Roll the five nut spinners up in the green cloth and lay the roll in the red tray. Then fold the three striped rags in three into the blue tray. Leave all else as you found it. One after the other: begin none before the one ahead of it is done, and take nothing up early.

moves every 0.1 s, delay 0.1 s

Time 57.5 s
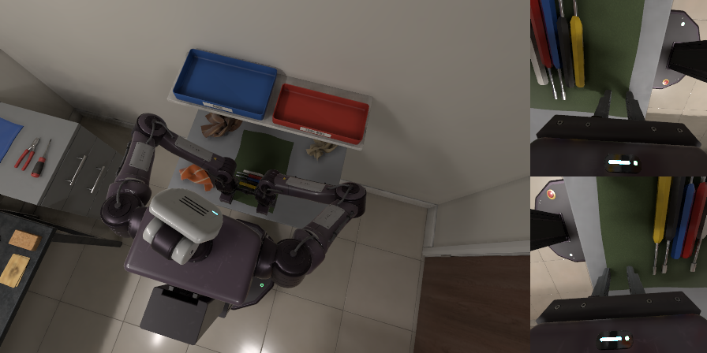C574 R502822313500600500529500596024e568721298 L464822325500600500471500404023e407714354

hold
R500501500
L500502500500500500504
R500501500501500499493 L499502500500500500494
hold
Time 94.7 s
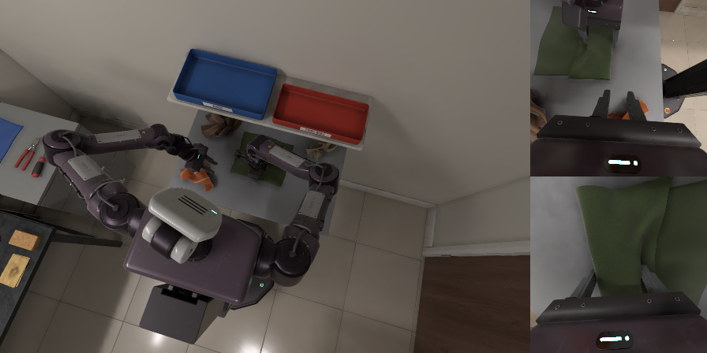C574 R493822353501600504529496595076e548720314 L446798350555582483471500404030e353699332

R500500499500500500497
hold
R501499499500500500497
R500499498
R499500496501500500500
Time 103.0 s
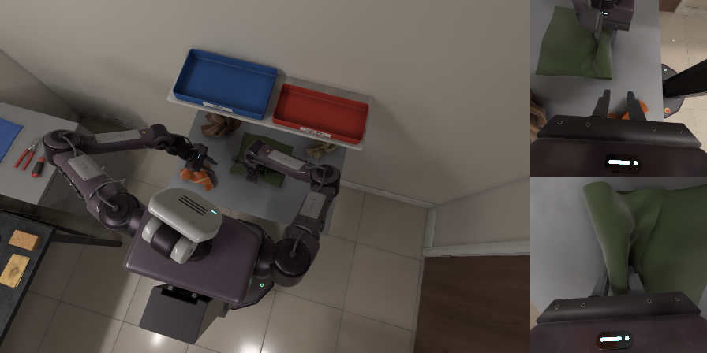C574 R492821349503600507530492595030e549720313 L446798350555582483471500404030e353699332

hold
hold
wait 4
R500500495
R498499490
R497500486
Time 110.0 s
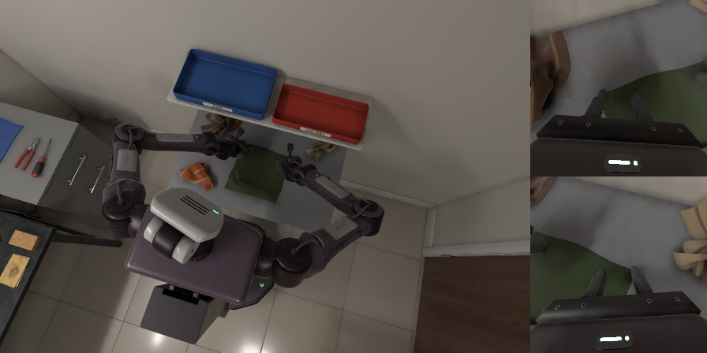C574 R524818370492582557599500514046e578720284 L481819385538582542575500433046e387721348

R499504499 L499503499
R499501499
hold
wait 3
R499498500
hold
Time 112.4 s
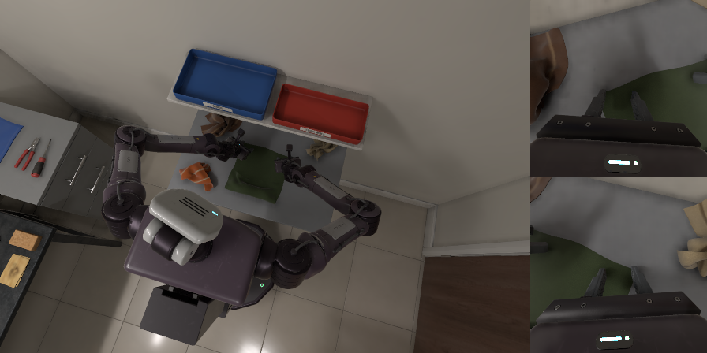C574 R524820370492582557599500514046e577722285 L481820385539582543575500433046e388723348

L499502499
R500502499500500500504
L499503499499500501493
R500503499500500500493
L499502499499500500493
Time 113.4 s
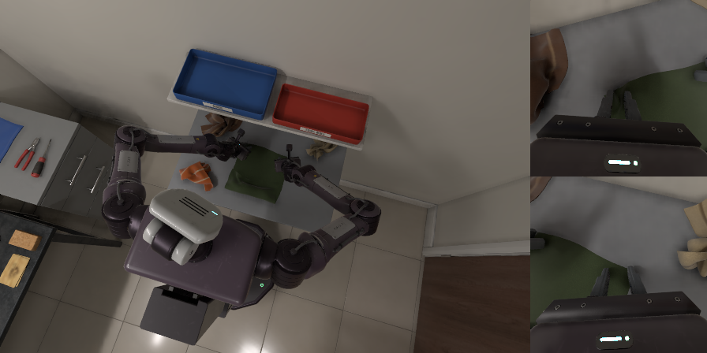C574 R524820370492582557599500514034e577722285 L481820385539582543575500434020e388723348

R500503499 L498503499499500500495
R500503499500500500493
R500502498 L498503500500500501497
R500502498499500500493 L498503500500500501500
hold
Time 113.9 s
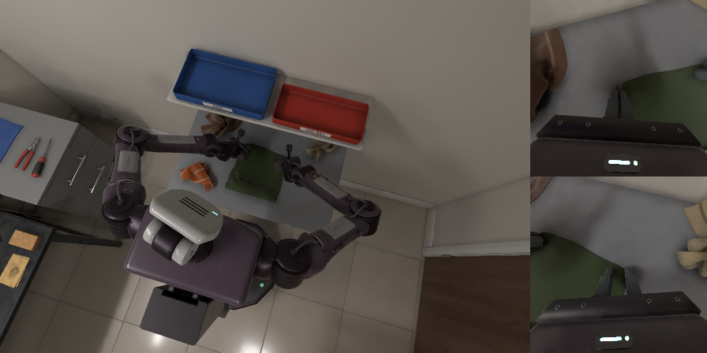C574 R524820370492581558599500514022e577722285 L482820385539582543575500433003e389723348

R500503498499499500494 L498504500
L498504500500500501497
R500503498500500500497
hold
R500502498499500500497 L497503500499500500504
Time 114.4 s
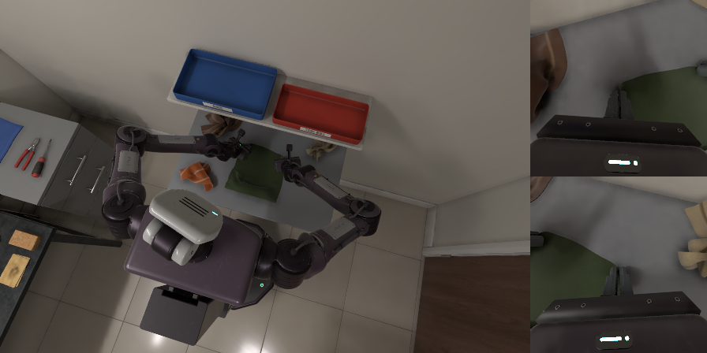C574 R524820370492581558599500514004e577722285 L482820385539582543574500433003e389723348

hold
R501503499
R500503498 L498504499
R499502498 L499504498
R497502498 L500504498
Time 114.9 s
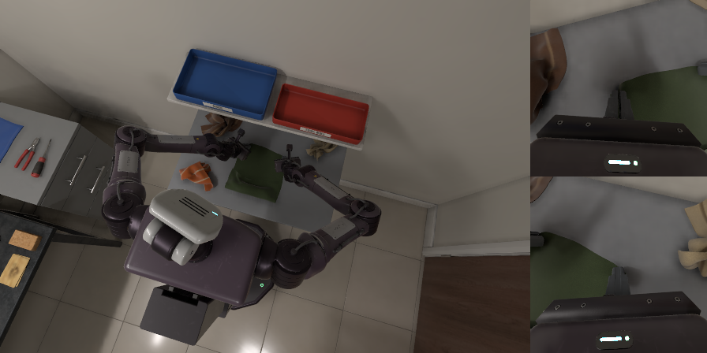C574 R524820370492581557599500514000e577722285 L482820385539582543574499433003e388723348

R496502498 L501504497500500501500
R495502498 L502504496
R495503498 L503504495
R496502498 L503503494
R496502497 L503503494
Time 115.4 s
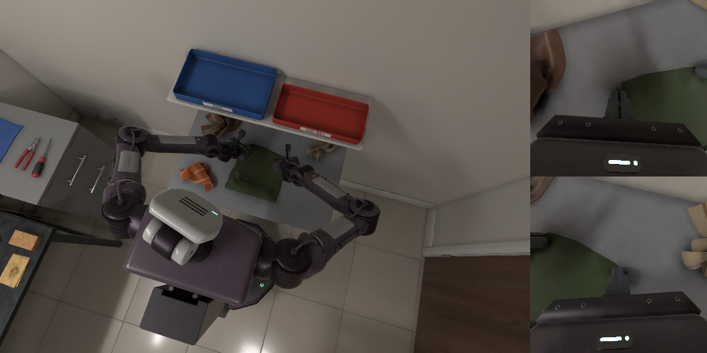C574 R522820370492582557599500514000e576722285 L482820384538582543575500434003e389724348

R495502497 L503503495
R495502497 L503503495
R496503498
R497503498
L500503497
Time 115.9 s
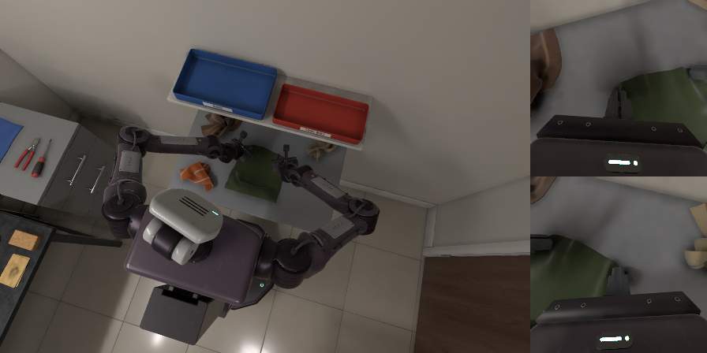C574 R521820370492582557599500514000e576723285 L484820383538582543575500434003e390724348

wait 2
R499499497 L499499497
R499495496 L498494496
R500490496 L498490497
R500488496 L497489497
R500489496 L497490497
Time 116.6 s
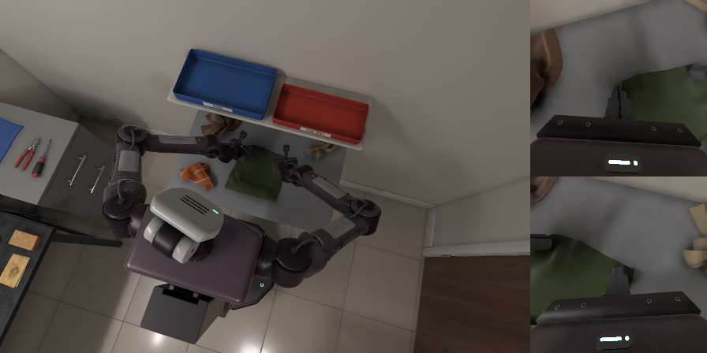C574 R521818369492582557599500514000e577722284 L483818382538582543574500433003e389723348

R500491497499500499500 L498491498499500500500
R501495498 L499494499
R500498499500500500500
L499500499
hold
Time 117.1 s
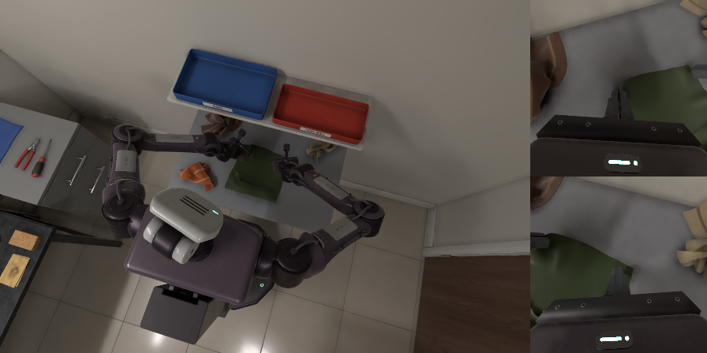C574 R521815367492582556599500514000e578720283 L483815381538582542574499433003e387722348

hold
hold
R499501501499502500540
R497503502498505500540
R496503502498506500540
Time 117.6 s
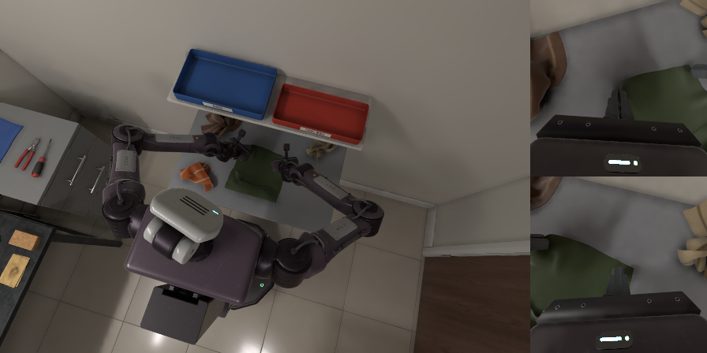C574 R521815368493583555599500512000e578721284 L482815381538582542574499433003e387722348

R497503502498506500540
R497503502498506500540
R496503502498506499529
R497503502497506499500
R497503502497506500500
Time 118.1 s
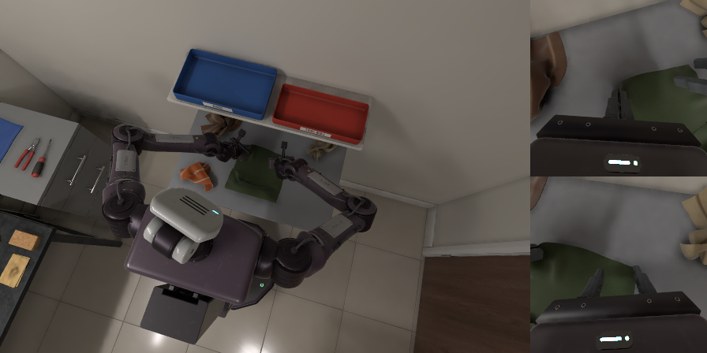C574 R519817369500585552600500500054e574724287 L482815381538582542574499433003e387722348

R498503502498506500500
R497504501499505500500e492503509
R498504500499503500500
R499504500
R500504499
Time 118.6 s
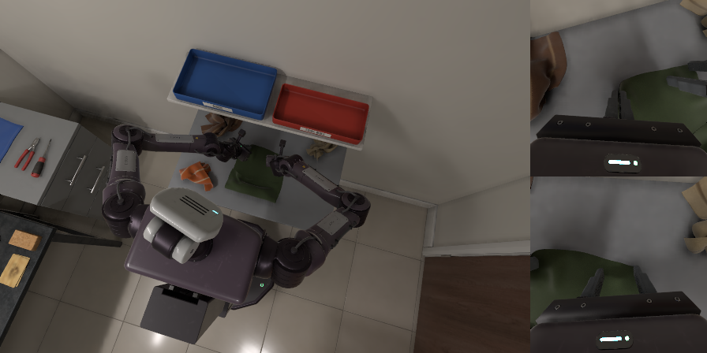C574 R518820370504587549600500492054e570726291 L482815381538582542574499433003e387722348

R500504499
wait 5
R500503499
hold
hold
hold
hold
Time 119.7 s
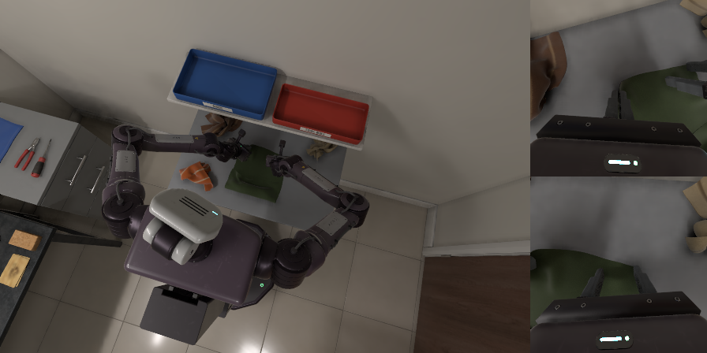C574 R518820370504587549600500492054e570726291 L482815381538582542574499433003e387722348

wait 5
R500503499500500500493
hold
hold
R500504499500500501493
R500503498
R500503498499500500493
hold
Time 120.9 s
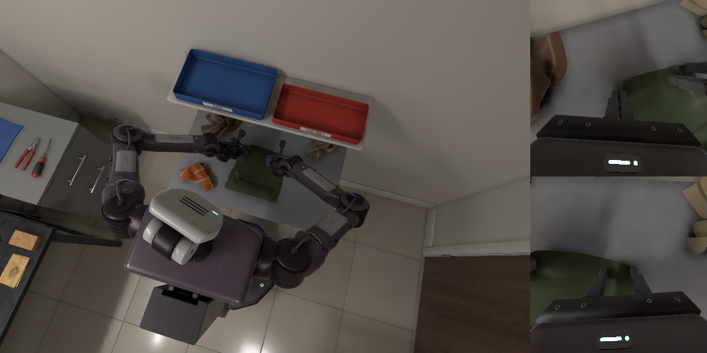C574 R518820371504587550600500491042e570726291 L482815381538582542574499433003e387722348

R499503498499499500493
hold
R499503498500500501493
hold
R500504497500500500493
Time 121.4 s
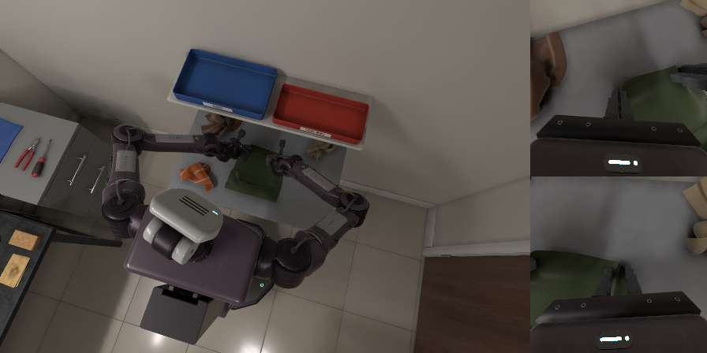C574 R518820371504587550600500492023e570726291 L482815381538582542574499433003e387722348

hold
R500504497499500500494
hold
R500504497499500500496
hold
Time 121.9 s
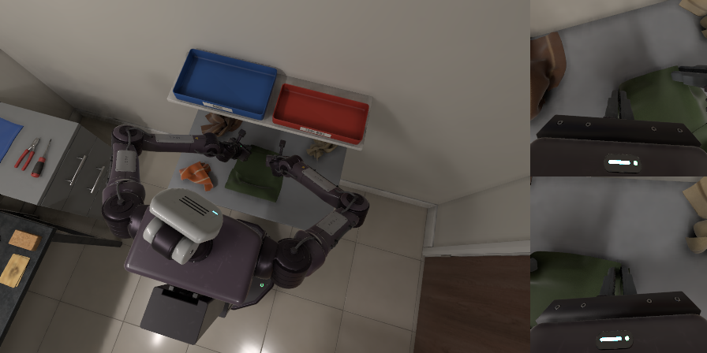C574 R518820371504587550600500491012e570727291 L483815381539582542574499433003e387722348

R502504497499500500497
hold
R503505497499500499497
hold
R503504497
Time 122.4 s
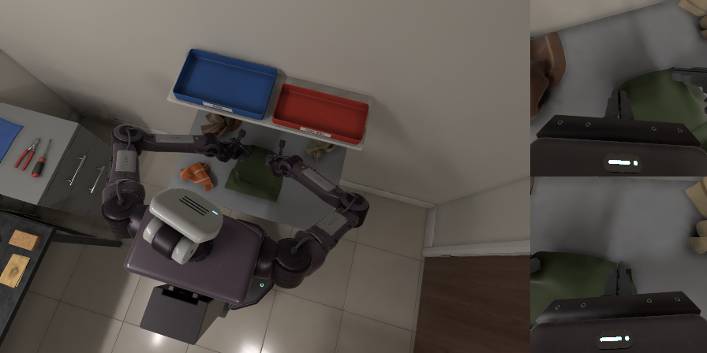C574 R517820371503587550600501492002e570727291 L483815381539582541574499433003e387722348

R503504497499500499504
hold
R503505497
hold
hold
hold
R503504497
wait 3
R503500495501499498500 L496496496
R502495491502498498500 L495493490501500500500
R501489489504498498500 L493489484502500500500
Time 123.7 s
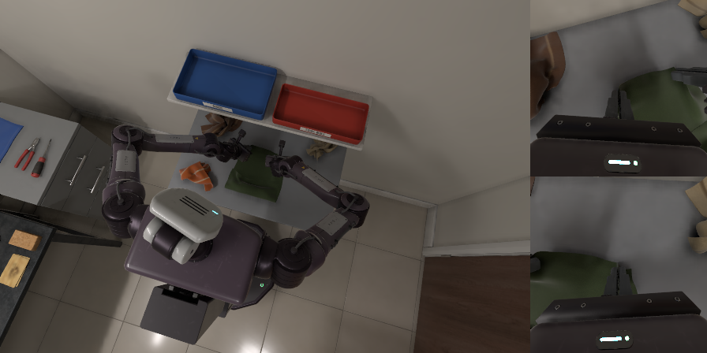C574 R517820370503586551600501493002e570727291 L483815380539582541574499433003e386722348

R500485488505498498500 L492486479502499500500e489493499
R499484485504498498500 L491485476502499500500
R498484482504499498500 L491485476502500500500
R497483480503500499500 L491486476501500500500
R497482477502500499500 L491486475501500499500
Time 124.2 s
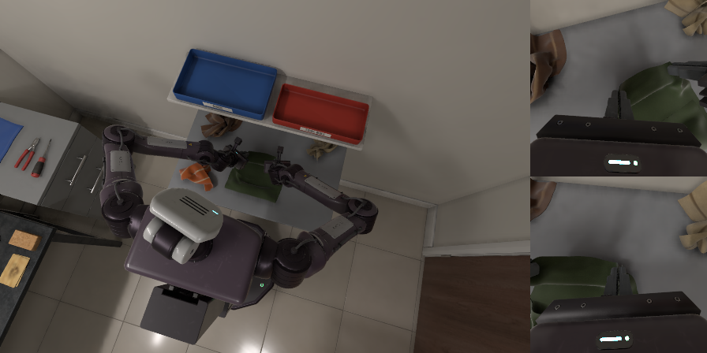C574 R515813363502582557600500496002e576723285 L480807369540580544574499433003e380719346

R496483475502500499500e509492490 L490488474e490496497
R495485474502500499500e508493491 L490491473
R495487473502501499500e507495490 L490493473
R495490471e506495491 L490495472501500500500
R494492471 L490497471
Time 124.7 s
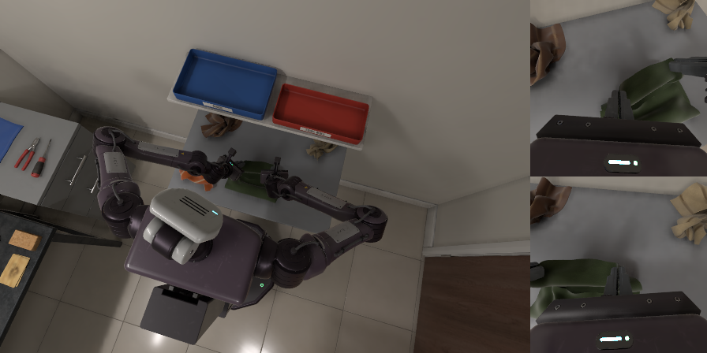C574 R511804350502580560600500497002e580720279 L476802355541580544574499433003e374718344

R493494471501500498500 L489498471
R493497470 L489499472
R493498470 L490499472e500498501
R493499470 L490501472500499501500e505498504
R493501471 L491502473
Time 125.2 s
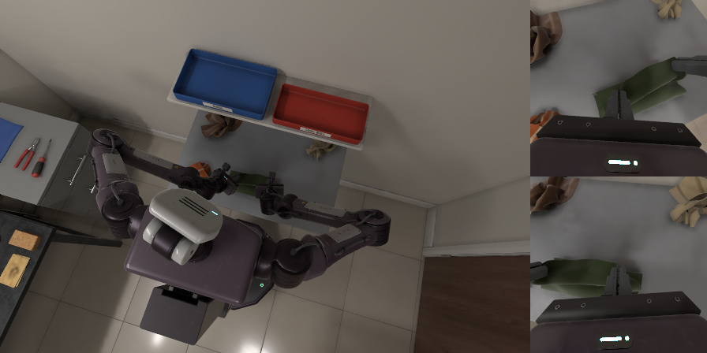C574 R506801335503579561600499497002e582718277 L471801340542579545574499433003e372718343

R494503472499500500500 L491504474499500502500
R494504473498500500500 L491506476
R494506474 L492507477499500501500
R494508476498501499500e483502526 L492508478499500502500
R495508478e489520505 L492508480499500502500
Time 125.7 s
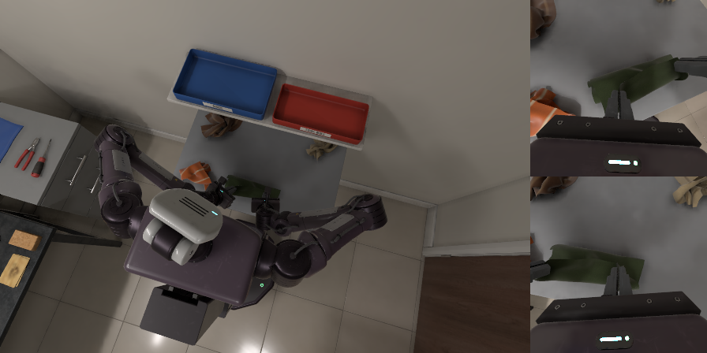C574 R502803320502580560600500497002e577714290 L467803327540580543574499433003e379718346

R495509477498500499500e493535490 L492508481499500502500
R497509477498500499500e490535489 L493508480499500502500
R497509480498500499500e488530492 L494508481499500502500e509512497
R497508482e489524494 L494508484498500502500e498520491
R496507485498500499500e490519495 L493507486e495520489
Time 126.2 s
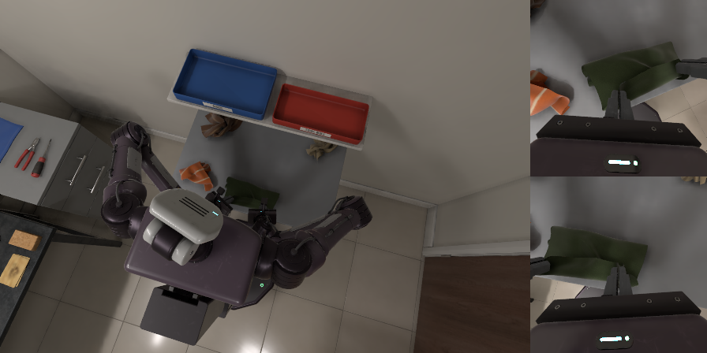C574 R499808310502583556600500497002e571728289 L465807317538583541574499433003e390721349

R497506488e493513496 L494506489499500502500e497516491
R498506489499501499500e495510496 L495505491e498513494
R499505490499501499500e497510495 L496504492e498511494
R500504491499500499500e498508493 L496504491499499501500e498510494
R499504491499500499500e500507493 L496504492e498508495
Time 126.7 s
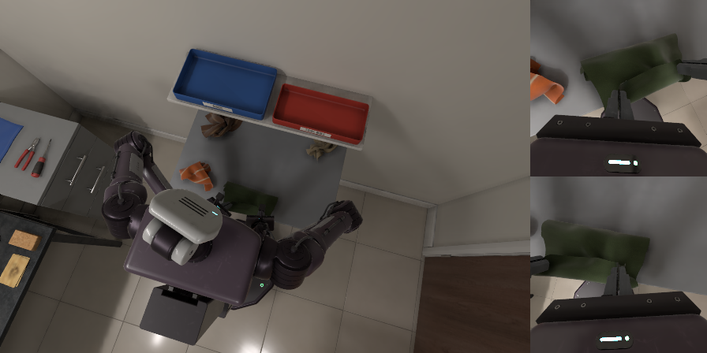C574 R497811304502584554600499497002e566736287 L462811312537584539574499433003e389729345

R499504493e500506493 L497503494500500502500e498508496
R500502495 L497502496
hold
hold
hold
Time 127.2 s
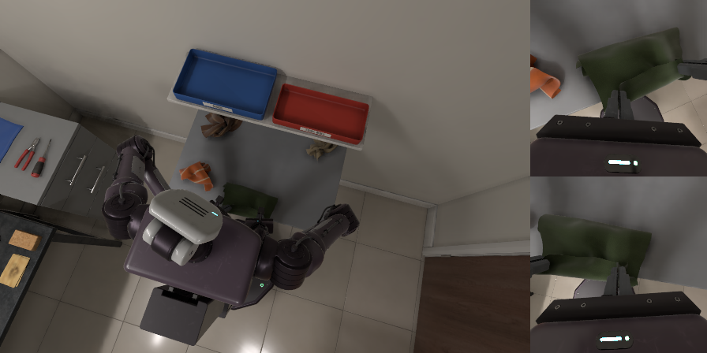C574 R496813301502585553600499497002e565739285 L462812309536585539574499433003e389732343

hold
hold
hold
hold
R499499499500500500500 L499499499500500500500
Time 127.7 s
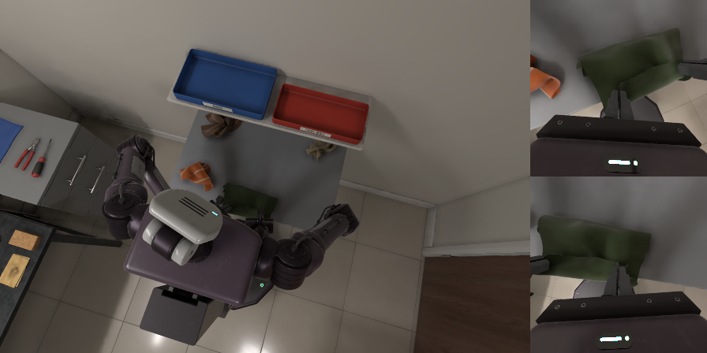C574 R496813301502585553600499497002e564739285 L462812309536585539574499433003e389732343

hold
hold
hold
R499499499
hold
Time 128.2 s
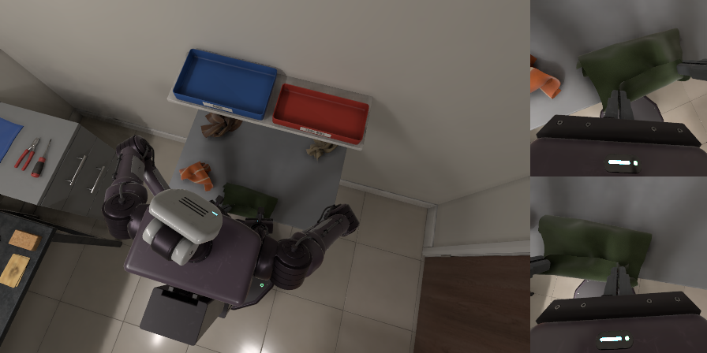C574 R496813301502585553600500497002e565739285 L462812309536585539574499433003e389732343

hold
hold
R500499498500500500540 L500499498500500500540
R500499498500500500540 L500499498500500500540
R500500499500500500540 L499500499500500500540
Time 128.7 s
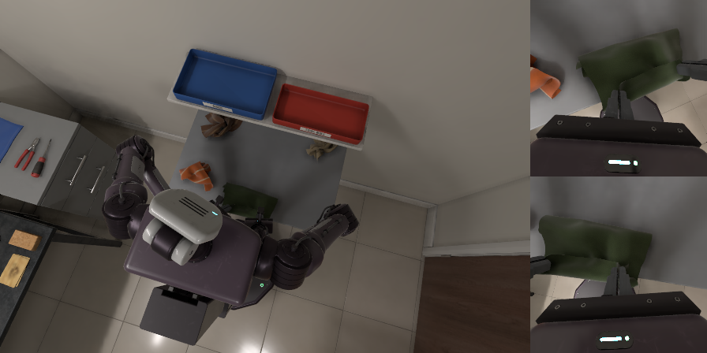C574 R496812301502585553600500497002e564739285 L462812309536585538574499433003e389732343

R500500499500500500540 L499500499500500500540
R499499499500500500540 L500499499500500500540
R499498499500500500540 L500499498500500500539
R499499499501500500536
hold
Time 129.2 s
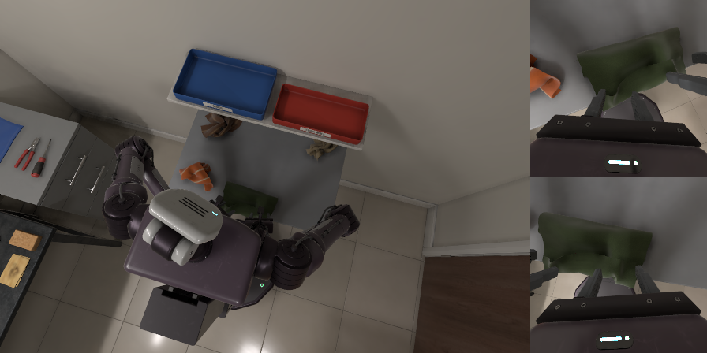C574 R496813301502585553600500497068e565739285 L462812309536585538574499433054e388732343

hold
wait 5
R500498499 L499499499
R502493499499500499500e509503482 L498495500
R505488499e516507461 L497490501e496497501
R506483498499500500500e518507450 L497485502e493497500
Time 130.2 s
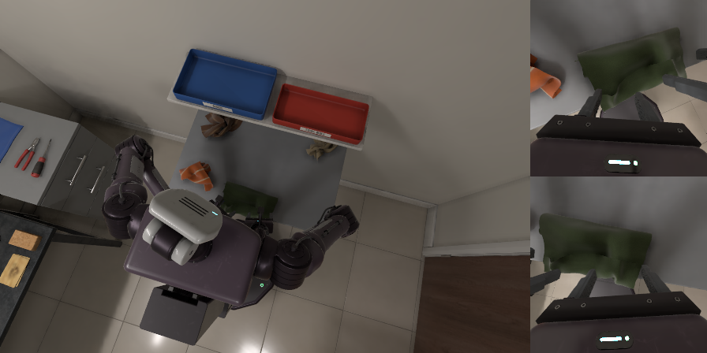C574 R496812301502585553600499497082e566740282 L461811310536585538574499433060e388731343

R506479500500499500500e515503451 L496482502e490496499
R505482505500496500500e519488467 L496483504500501500500e482495496
R503487508499493500500e526473481 L497486506500502500500e473495492
R503489509498492501500e528466478 L496488507500502500500e468494488
R500490508498492501500e524468473 L497490508500503500500e462493483
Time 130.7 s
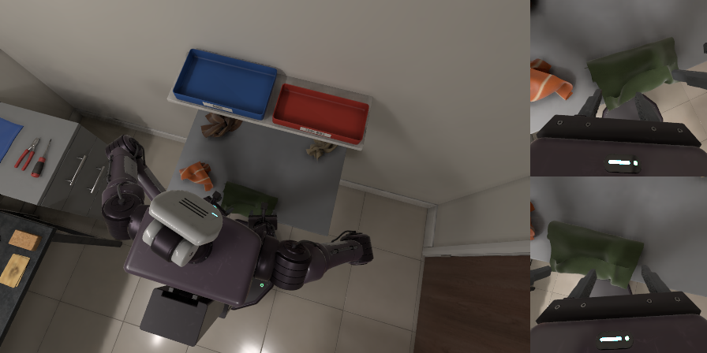C574 R500803303500586551600499503082e576737262 L460803312536585538573499432060e380728342

R499493505498492501500e517473474 L498492509500504499500e456491476
R500496503498493501500e512479478 L496494510500505499500e457488472
R500498503497493501500 L495495511501505500500e465486478
R502499503497492500500 L495495512500506500500
R504499506497490500500 L496493516500508500500
